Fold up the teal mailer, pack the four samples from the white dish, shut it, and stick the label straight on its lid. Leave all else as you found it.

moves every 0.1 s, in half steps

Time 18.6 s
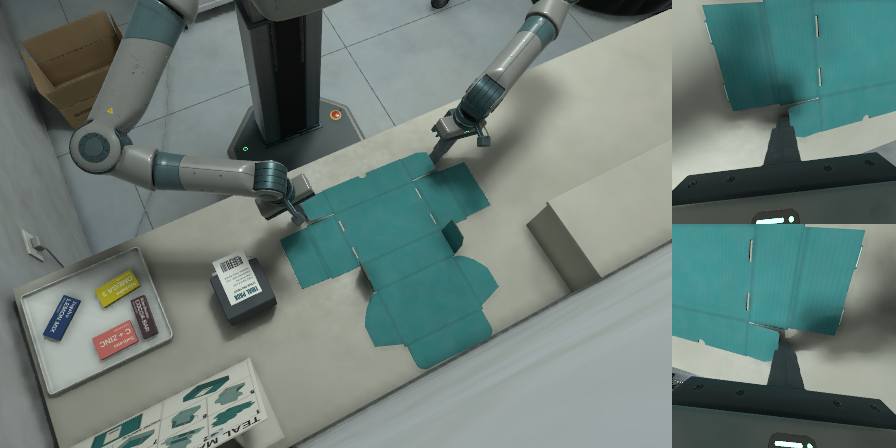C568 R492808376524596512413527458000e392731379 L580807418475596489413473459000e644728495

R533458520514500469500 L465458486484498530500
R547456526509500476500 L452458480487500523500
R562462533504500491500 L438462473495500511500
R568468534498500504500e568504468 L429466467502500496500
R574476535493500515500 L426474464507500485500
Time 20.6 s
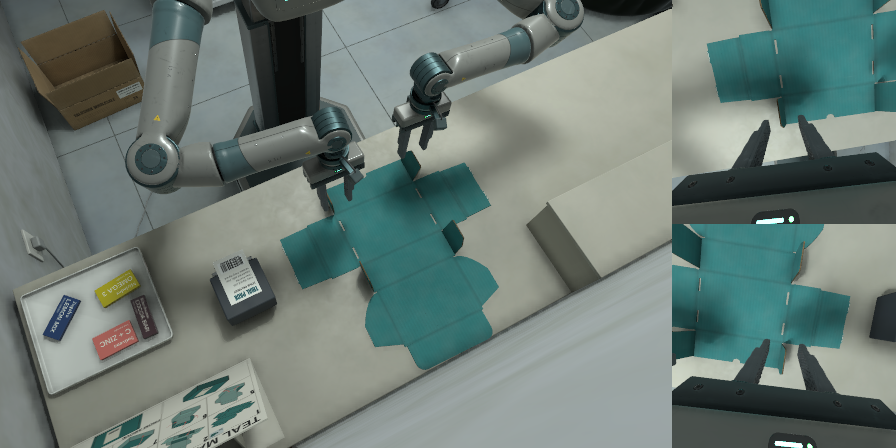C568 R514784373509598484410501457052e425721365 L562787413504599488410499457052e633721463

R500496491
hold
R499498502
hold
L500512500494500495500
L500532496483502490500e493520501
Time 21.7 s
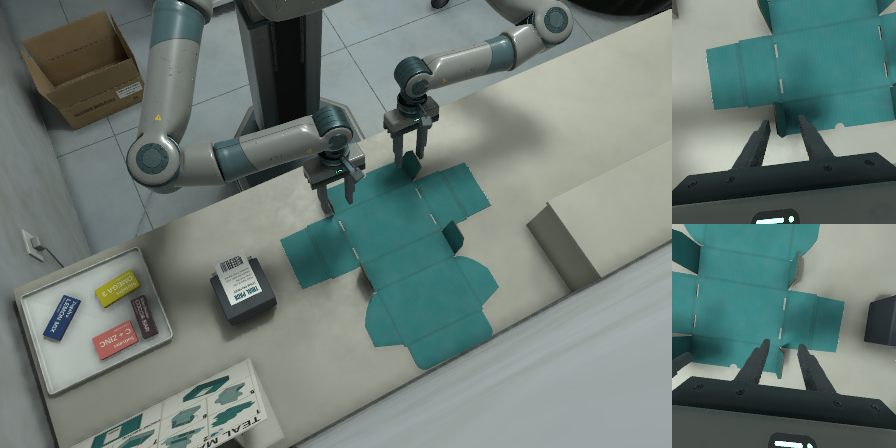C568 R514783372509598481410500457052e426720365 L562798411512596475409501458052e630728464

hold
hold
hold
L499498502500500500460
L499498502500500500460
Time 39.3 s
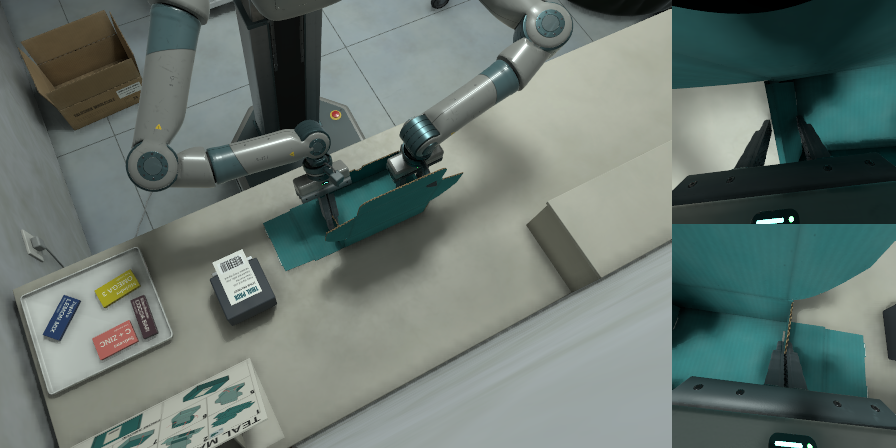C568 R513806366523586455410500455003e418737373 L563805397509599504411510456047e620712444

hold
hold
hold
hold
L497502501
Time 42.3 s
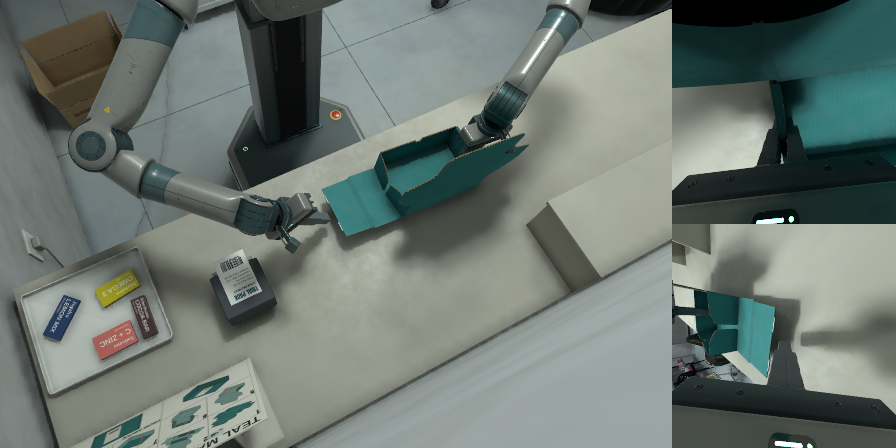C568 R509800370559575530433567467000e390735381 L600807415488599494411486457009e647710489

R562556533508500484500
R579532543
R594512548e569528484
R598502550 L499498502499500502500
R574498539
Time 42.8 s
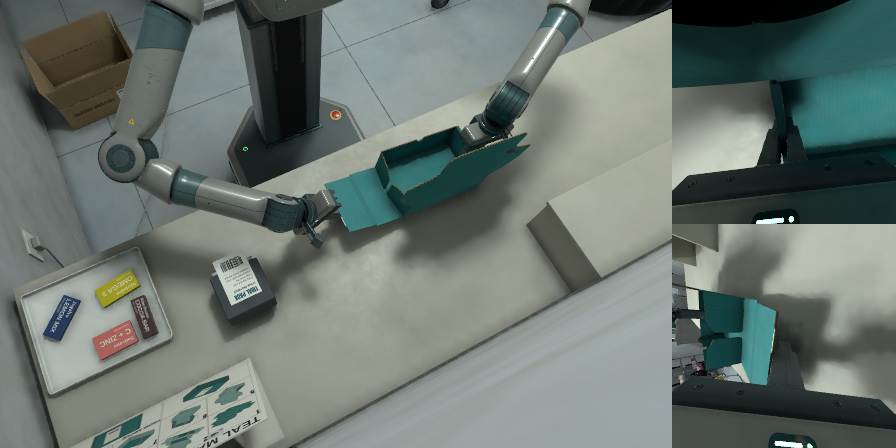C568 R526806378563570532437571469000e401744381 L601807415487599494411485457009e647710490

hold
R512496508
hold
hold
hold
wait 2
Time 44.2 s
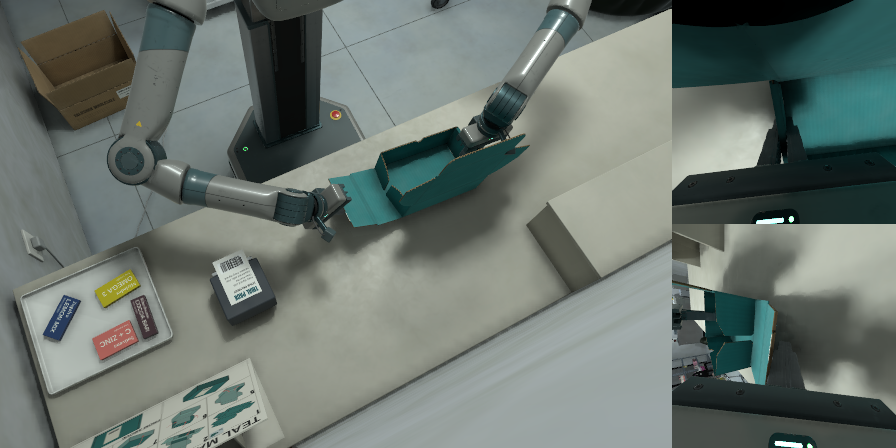C568 R531804381565569532438572469012e406745380 L600808415491599496411490457009e646709486

R546458524506500487540 L499514502509500480500
R544458525505500489520 L499516502506500487500
R536450521503500495500
R530440516500500500500 L502514505
R530438516497500507497
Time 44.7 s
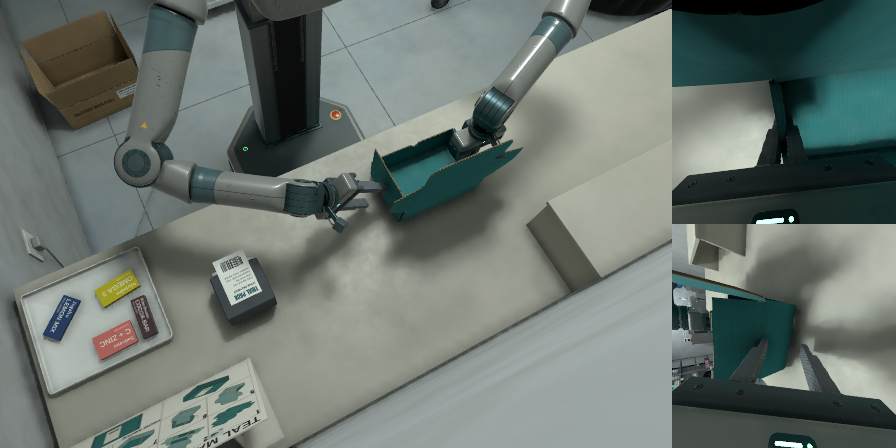C568 R539794385568565534442576471060e410745378 L600808414499600499410499456009e644709481

R539456520492500516500
R549482527487500527500
R553506529483500536500
R551520528478498543491
R535528520475498550500e636452468
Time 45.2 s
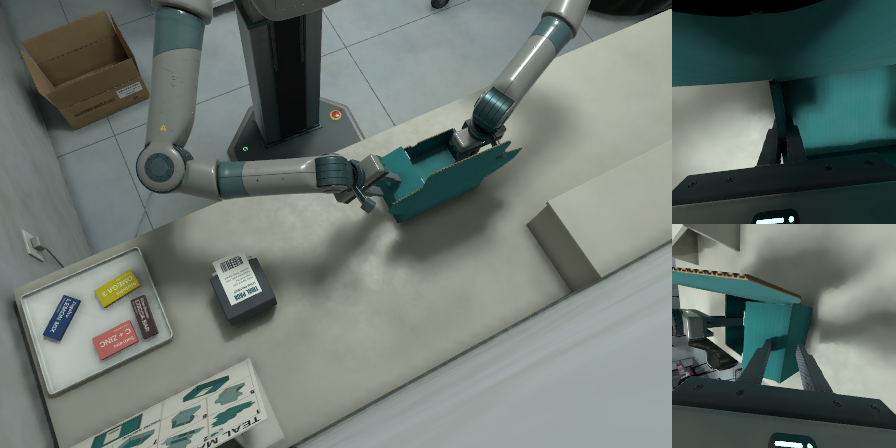C568 R548790389554579527429561465046e427737371 L600808414500600499410500456009e644709480

R517530510472498555500
R502530501470500559500
R493532497470500559500
R485536493472502555500
R482542492474500552500
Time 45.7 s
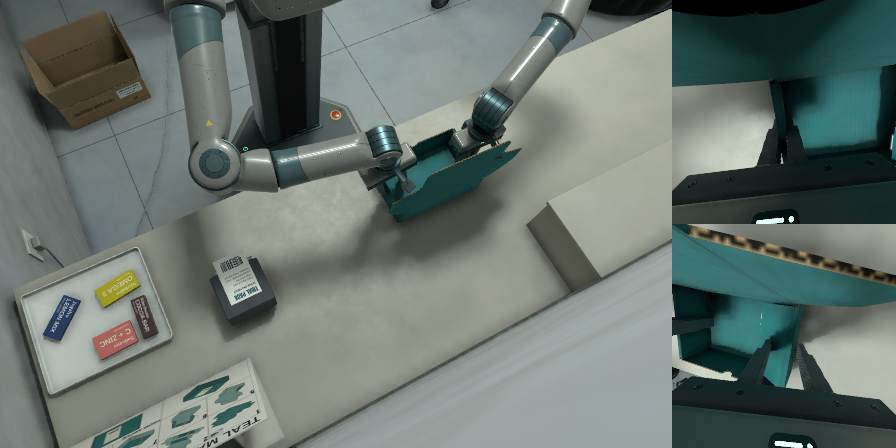C568 R550796390519598510412521457047e454727368 L600808414500600499410500456009e644709480

R482552492475500550500
R484552492477500544464
R489538495483500532500
hold
hold
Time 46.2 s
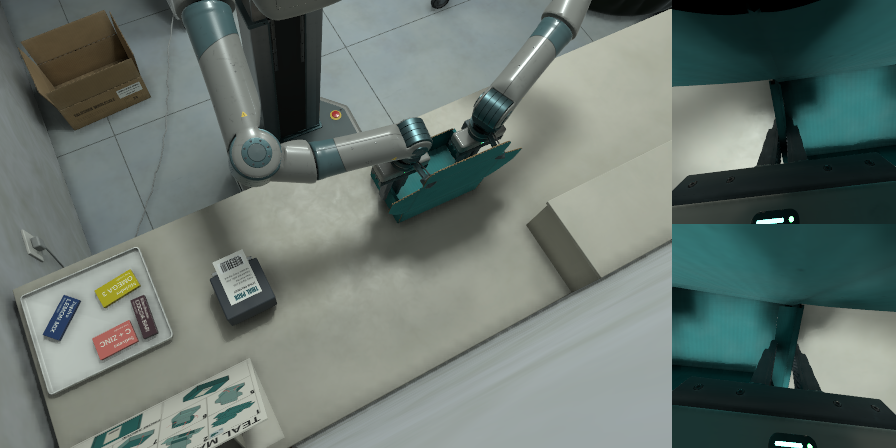C568 R549803390495600497410494456026e470725372 L600808414500600499410500456009e644709480

hold
R491516496
R494514499
R496520500
R497528501
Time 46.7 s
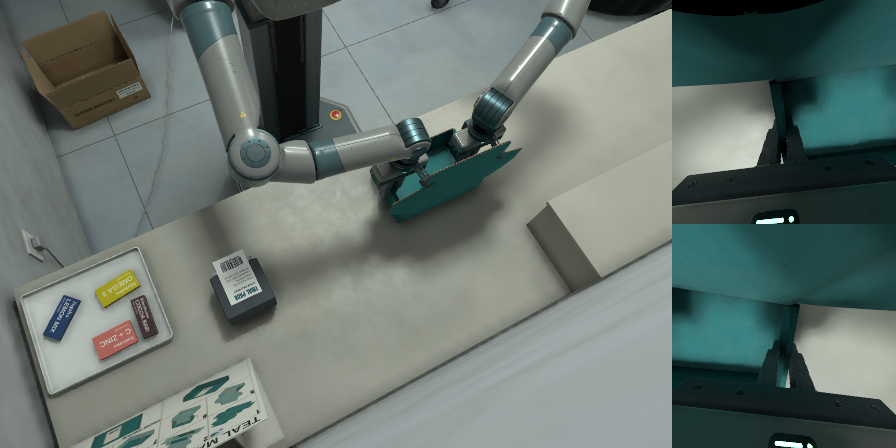C568 R547803389494600497410493456016e470725371 L600808414500600499410500456009e644709480

R497534501499500502494e508510506
R499536502502500496500
R502532505508500488494
R502528505508498488500
R500526504505500494500
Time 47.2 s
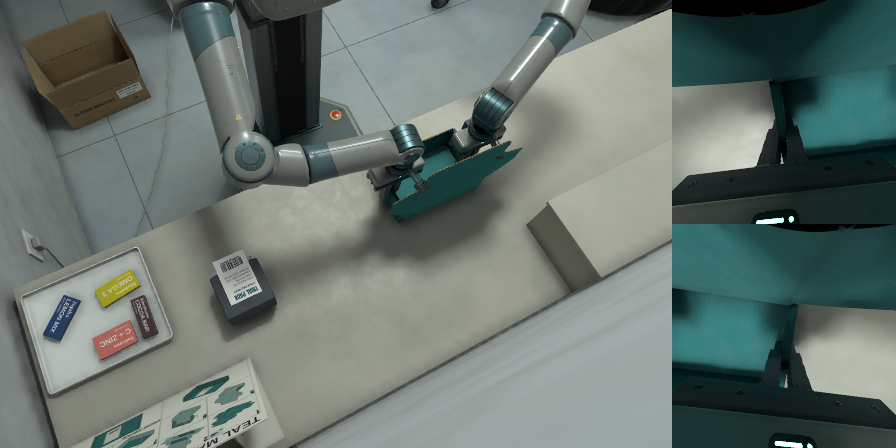C568 R548807389500600499410499456010e466727371 L600808414501600499410500456009e644709480

hold
R500512504500500500500
hold
hold
R483506485 L483504485
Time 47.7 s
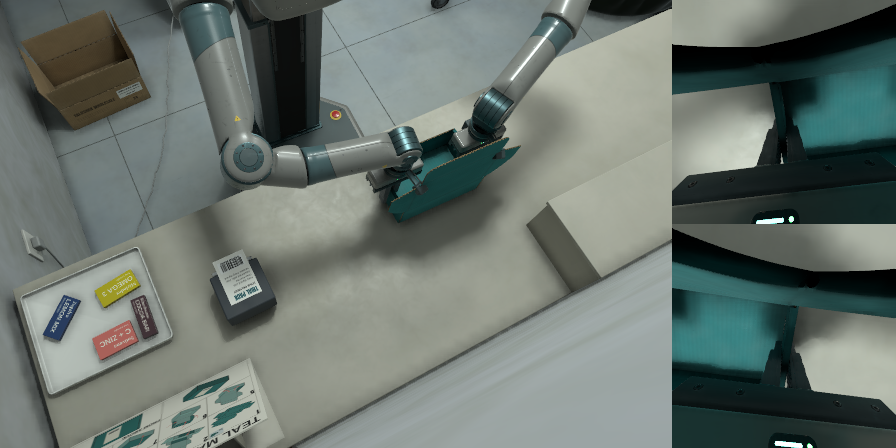C568 R548808389500600500410500456009e466728371 L600808414500600499410500456009e644709480

R466500464 L466500464502500501500
R438498434 L438498434
R419498414 L419496414
R407498401 L406498403e436512391
R403498400 L402496402
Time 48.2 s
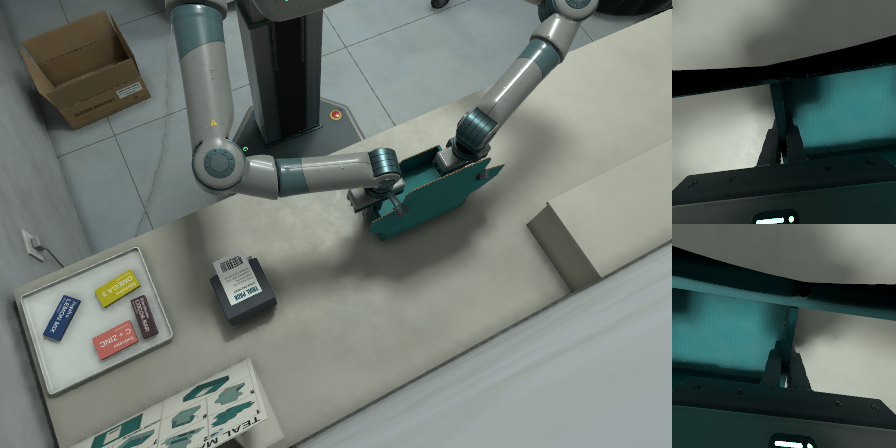C568 R534808374500600500410500456010e452726368 L587808399500600501410500456009e637711465

R404498398e412480485 L403498400
R404498398e417478488 L404498398
R405498396e422480492 L404498398
R406498399e429482496 L406498399
R413498407e439486498 L412498409
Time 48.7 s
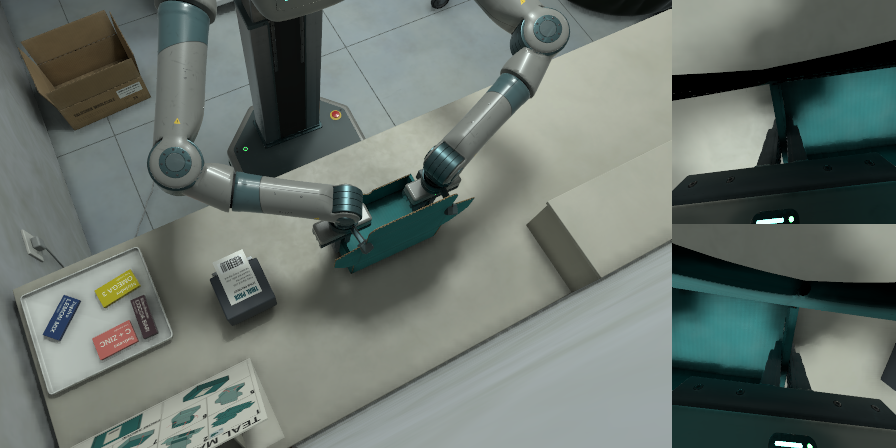C568 R514808352500600500410500456009e433722365 L567808378500600501410500456009e619713443

R422498417e450486499 L422498417
R437498431 L435498432
R450498446 L448498445
R470498466 L470498466
R485498484499500502515 L485498484498500499515
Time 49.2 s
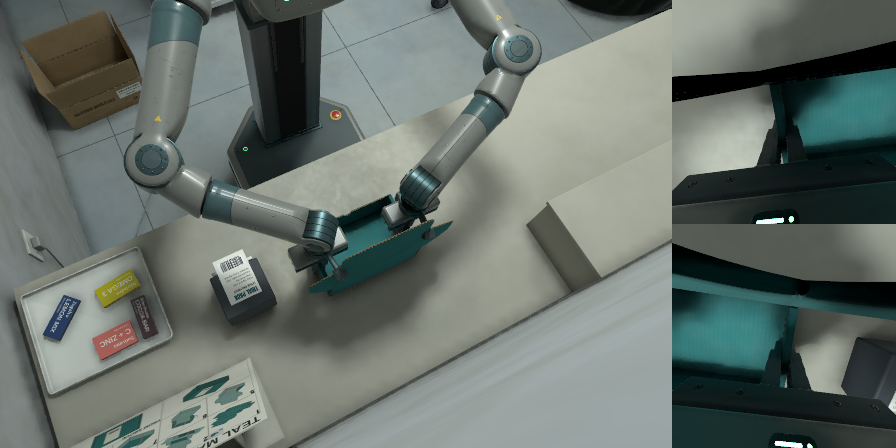C568 R502808339500600500410500456009e424720365 L555808365500600501410501456014e602716431

hold
L501498503
hold
R501490503 L501490503
R499452502 L501452503
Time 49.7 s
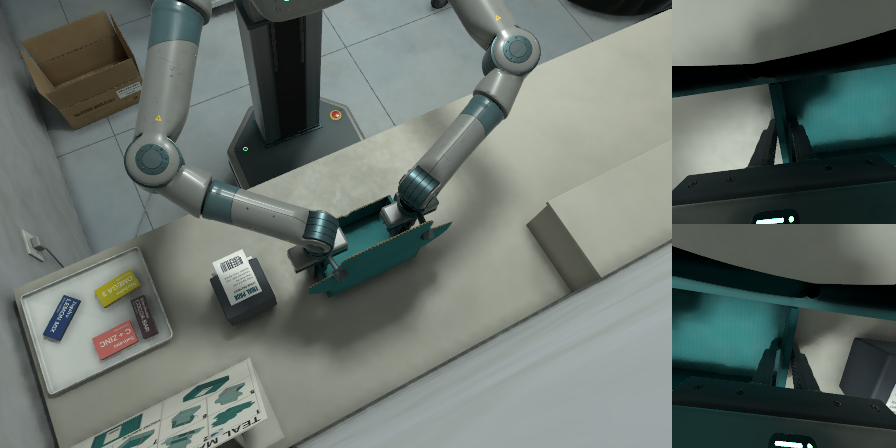C568 R503808339500600500410500455024e424720365 L555808365500600501410501456024e602715431

R499408502 L501408503e517446501
R492382498 L510382507e523430502
R486390498 L515392511
R480442495 L518444513
R485496495 L515496509
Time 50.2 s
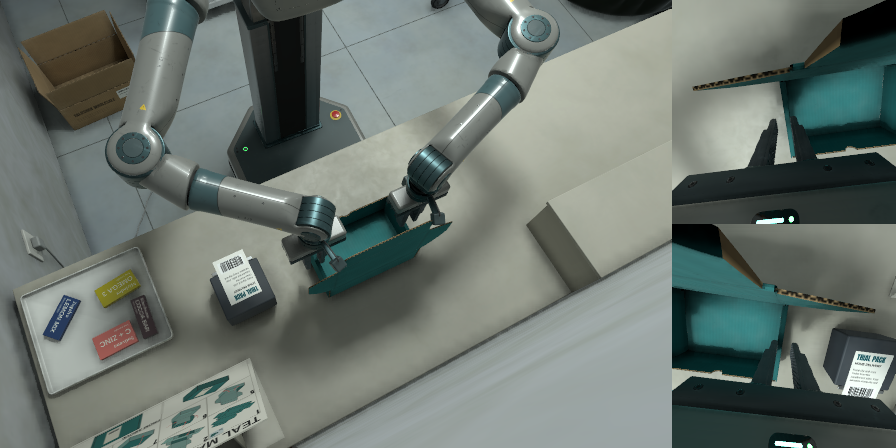C568 R500789338500600500410500455024e420710364 L557789366500600500410500456024e607704432

R491522496 L510522507
R495522497 L507520503500500500500
hold
R495518497499502502500
hold
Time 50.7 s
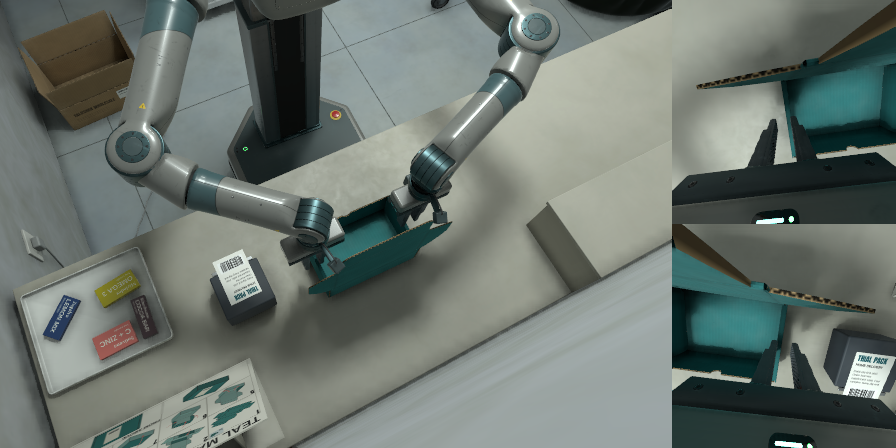C568 R500790338501600500410501456025e420711364 L557790366499600499410499456025e608705433

hold
hold
R490478498 L513482510
R483446494 L520448523
R467436491e474462499 L542438553e552456535
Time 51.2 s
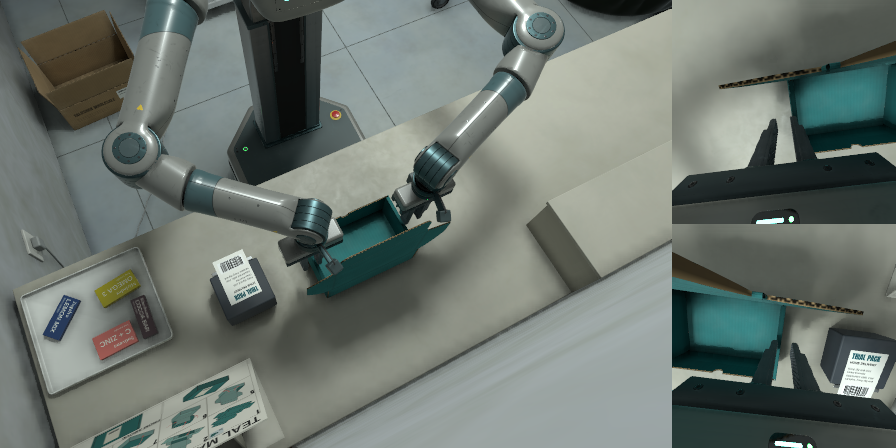C568 R499786336500600500410501456024e418710364 L560786367500600500410500456024e610704434

R453446491e463466503 L555442585
R442470493 L571466613
R437482488 L579480619500502500500
R435488483 L583488616
R431492479500504500540 L582490613
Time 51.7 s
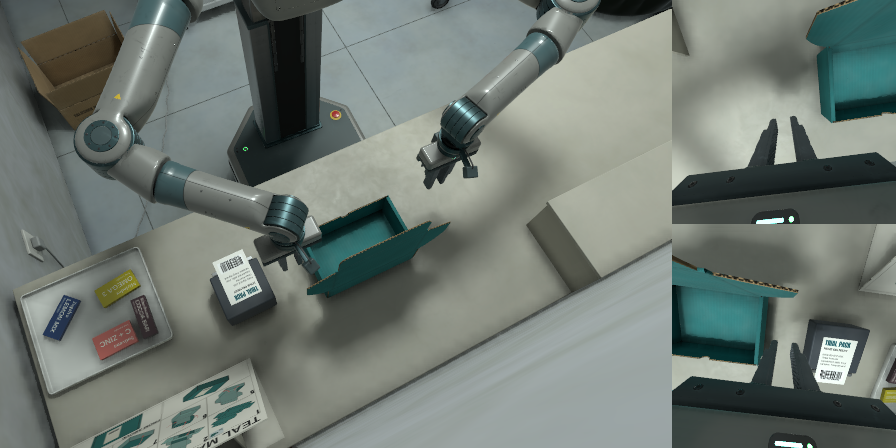C568 R486780334500600500410500456027e408705366 L575779389500600499410500457024e628697451

R417492475500514500540 L573488604e570490596
R402492470500528500530 L564488594e557486586
R382492460500546500500e428492526 L551490579
R364496450500562500500e424492531 L543494564
R354496443500572500500e425488533 L536492554
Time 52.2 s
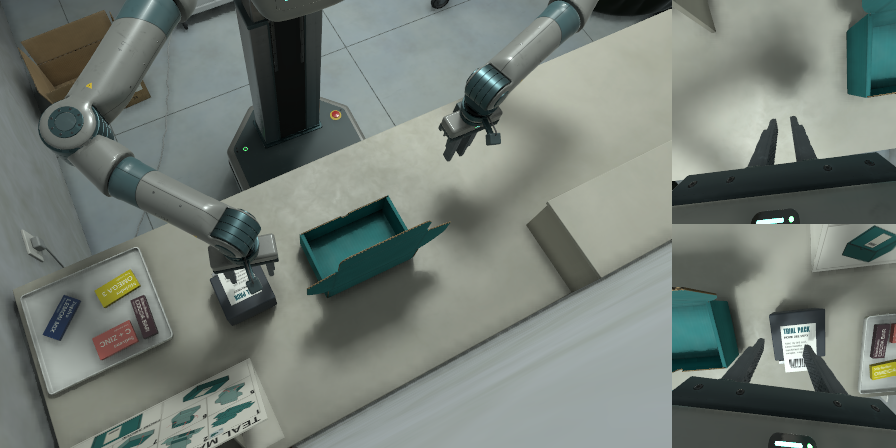C568 R463779325500600500401500483072e393703371 L587777406500600499410500457024e641695469

R346498442500578500500 L533494548
R344498443500580500500 L533494548
R344496443499580502500 L532494546
R344496443499580502500 L532494546
R344496441499580502500e466492522 L532494546
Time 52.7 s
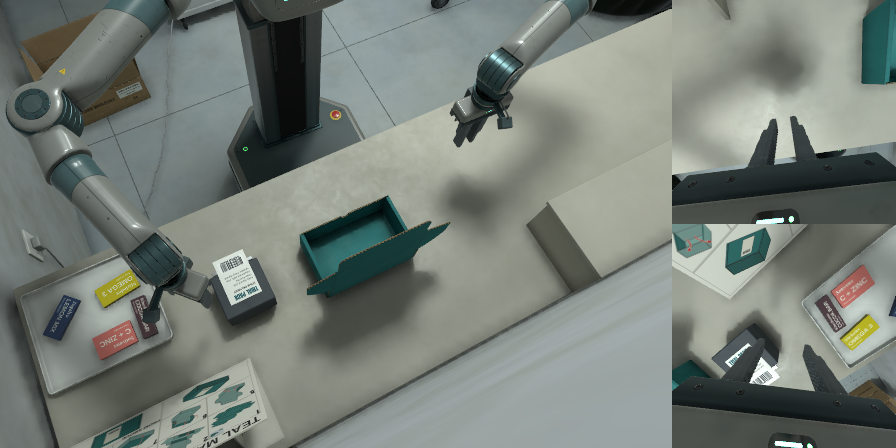C568 R431779312500600500408500540072e379702379 L593776416500600499410500457024e646694480

R344498441499582502500 L534496546502502501500
R344498441499580502500 L533496548
R344496443499580502500 L533496548
R352496444497576501500 L530494545
R396496463497554501500 L521494532
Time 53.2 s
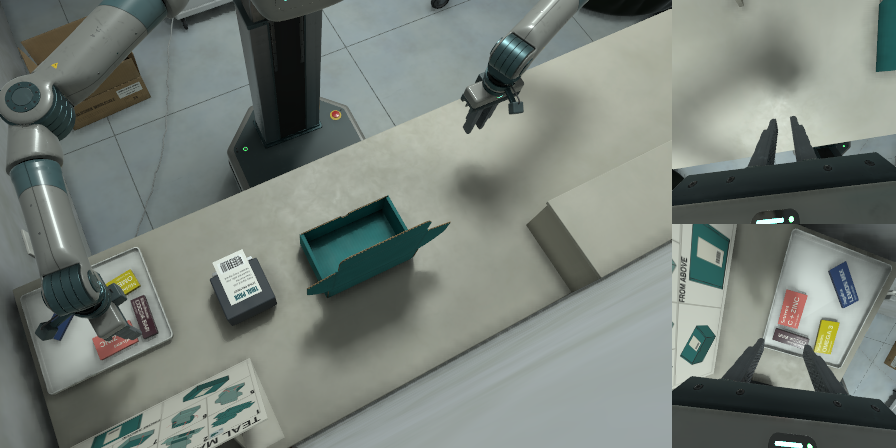C568 R398779300501600501445500584072e374702382 L600775425500600500409500458024e649694492

R445498481
R485498495499508502500
R500498500499502502500
hold
L501500503
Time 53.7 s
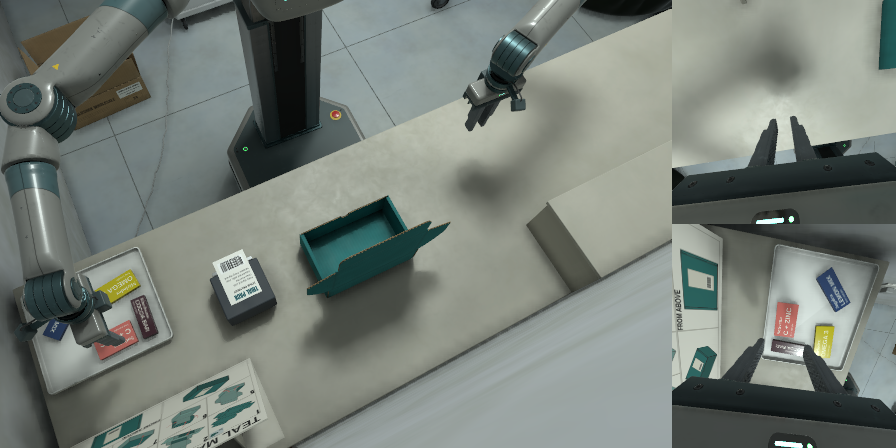C568 R394779298500600500452500588072e375702381 L601775426500600500409500458024e650693494

hold
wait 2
R503496504 L503500504
hold
R503494504
hold
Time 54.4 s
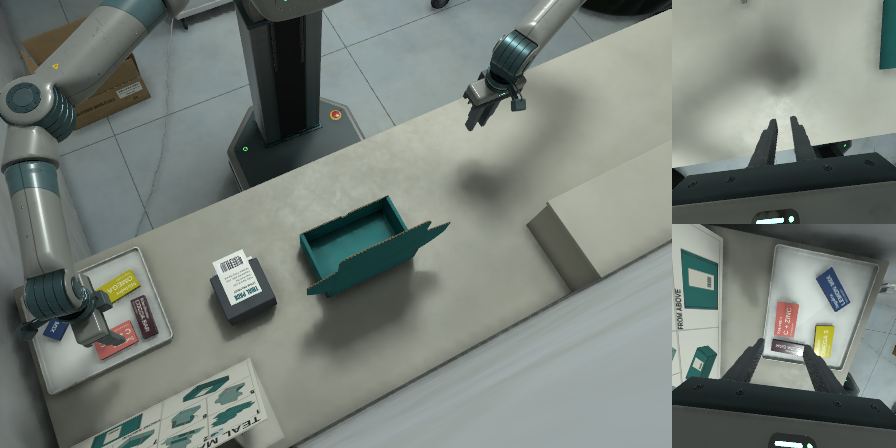C568 R394779298500600500452500588072e375702381 L601775426500600500409500458024e650694494

hold
hold
B500499500
B497491501
B493478504
B490469506
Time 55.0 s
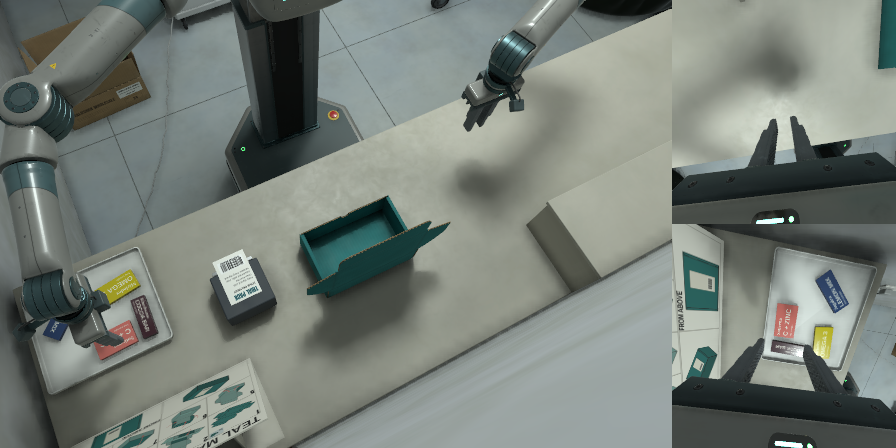C568 R393778298499600500452500588072e371702380 L599776426499600500410499457024e646694495

B491470505
B494481502
hold
hold
hold
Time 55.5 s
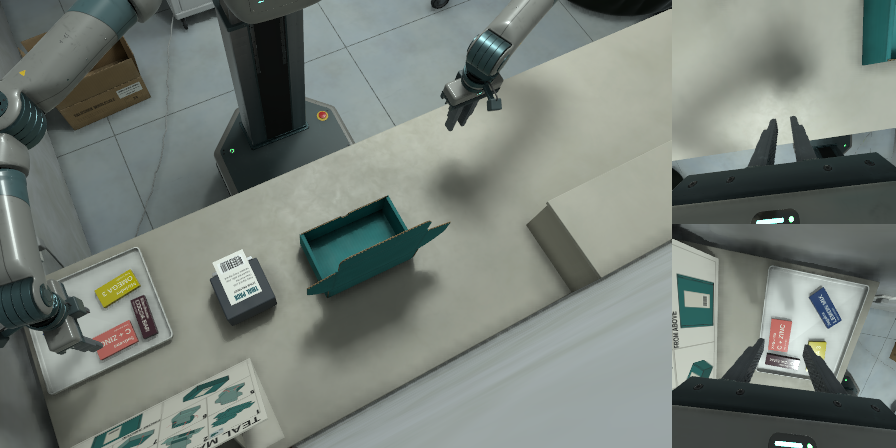C568 R384779295500600500451500587072e364702378 L589775426500600500410500457024e637694495

hold
L490494502
hold
hold
hold
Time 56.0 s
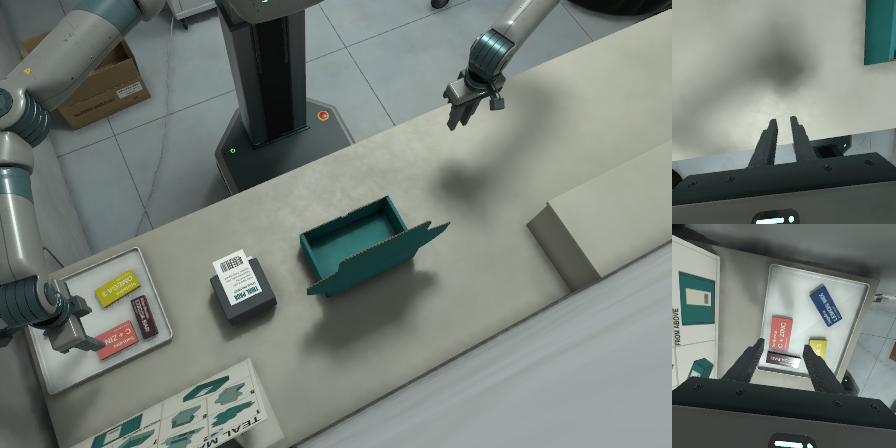C568 R384779295500600500451500587072e364702378 L589775426500600500410500456024e638694495

hold
R505496504
hold
hold
E496500
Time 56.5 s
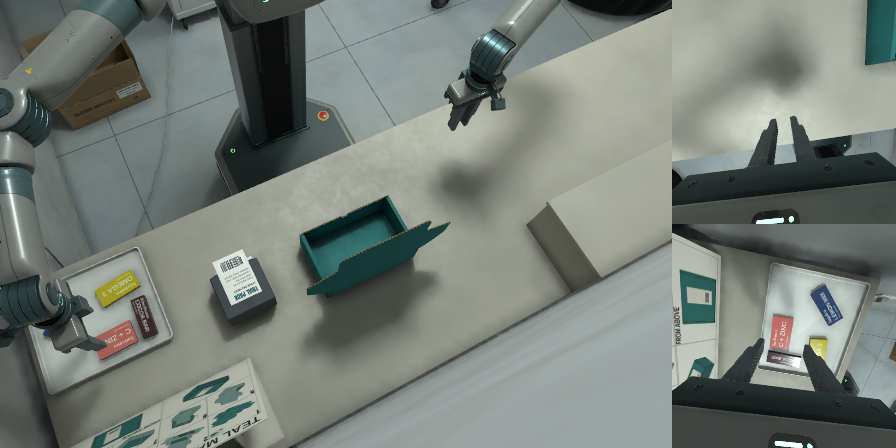C568 R385779295500600500451500587072e364702378 L590775426500600500410500456024e638694495

R501496503 E477498
E445496
E413493
E394492
E396492
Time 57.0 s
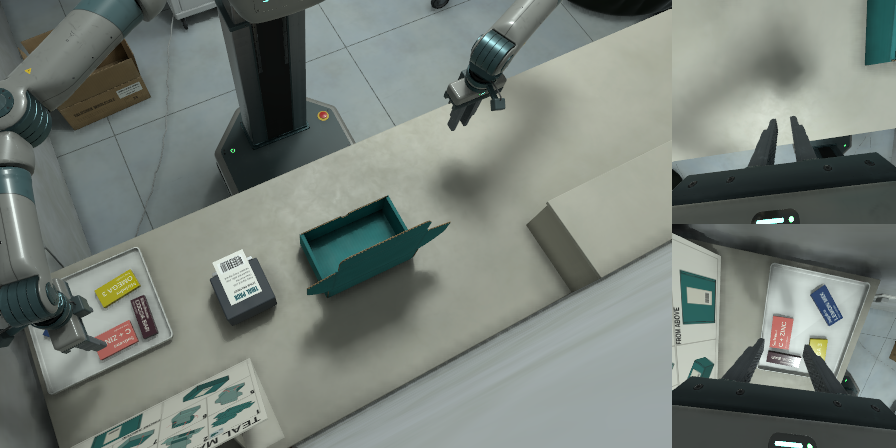C568 R385779295500600500451500587072e364702378 L590775426500600500410500456024e638694495

E419494
hold
hold
hold
hold
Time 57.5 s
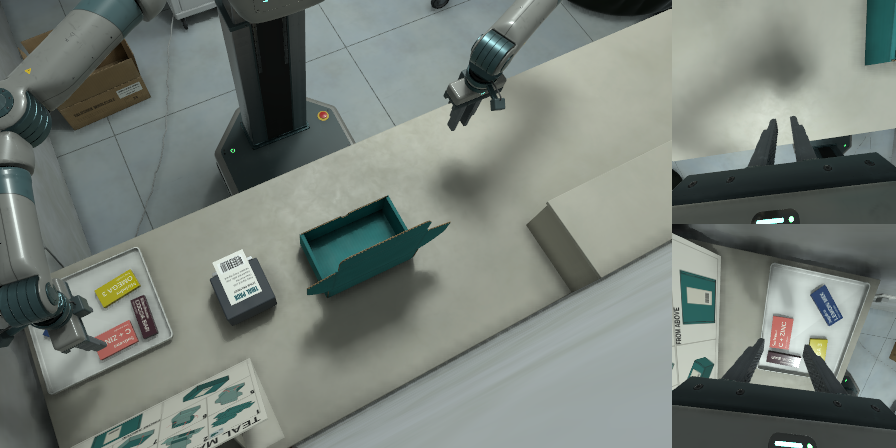C568 R385779295500600500451500587072e364702378 L590775426500600500410500456024e638694495

hold
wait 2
R502534502
R502572500
R502604500
R500606500
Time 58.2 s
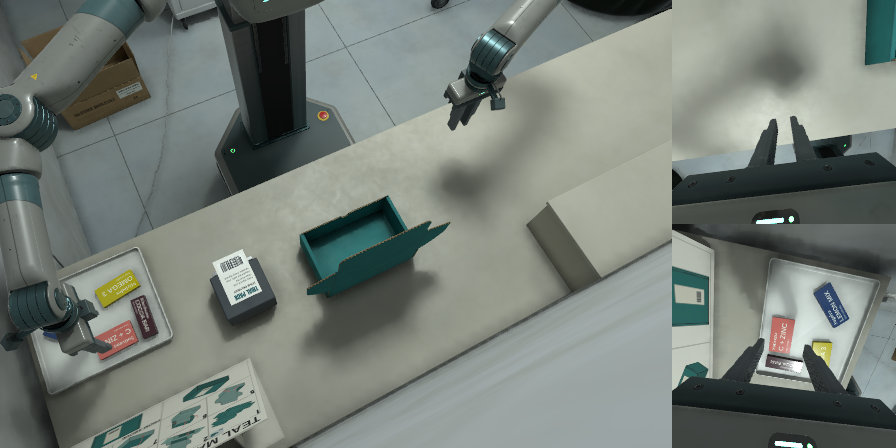C568 R385788295500600500451500587072e366706377 L590775426500600500410500456024e638694495

R500574500
R500536502
hold
hold
hold
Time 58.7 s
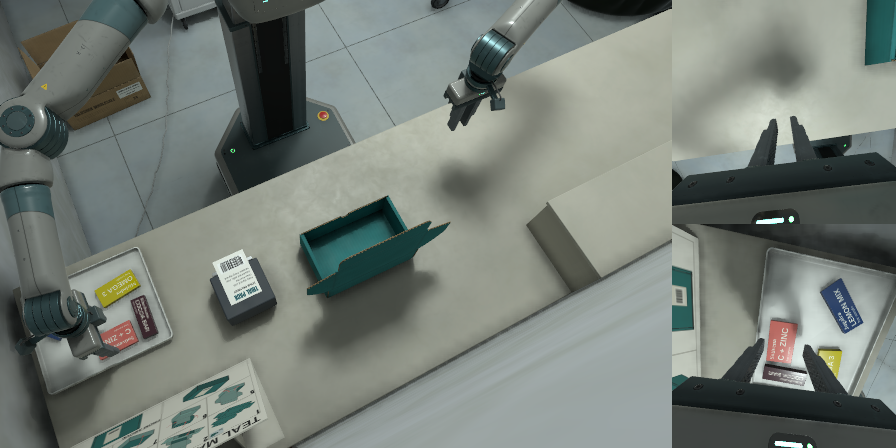C568 R385798295500600500451500587072e368711377 L590775426500600500410500456024e638694495

hold
R504520502
R506540503
R506554503
R504550503
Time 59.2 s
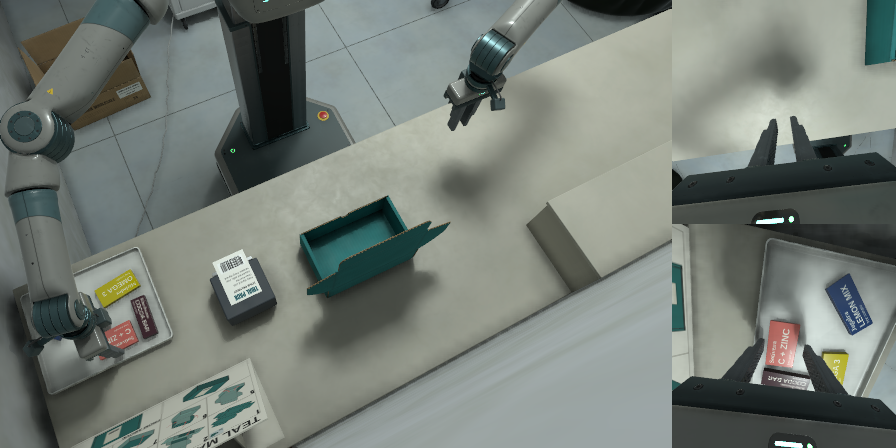C568 R386804295500600500451500587072e370713376 L590775426500600500410500456024e638694495

R500532502
R500516504
hold
hold
hold
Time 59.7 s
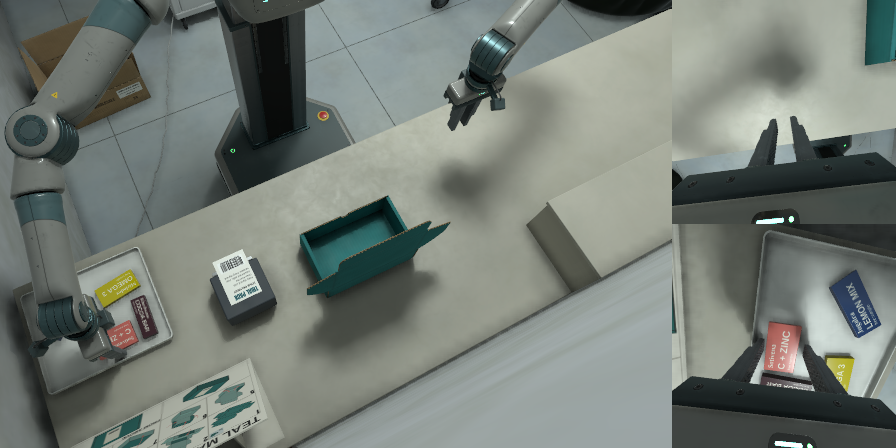C568 R386808295500600500451500587072e372716376 L590775426500600500410500456024e638694495

R500498502500500500460
R500498502500500500460
R500498502500500500460
R500498504500500500490
R500498504500500500490
R500498504500500500490
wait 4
R511450507e493470495
